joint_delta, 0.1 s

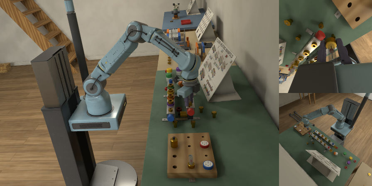R joints 2 41 -36 82 4 76 -28, 589 -229 983, 0 0 -100, -58 -81 0, 26. Torso joints 487. Base. Camera 538 -1336 1591, -15 89 -44, 99 11 -11

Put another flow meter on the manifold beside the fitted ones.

R441463516541480485501474
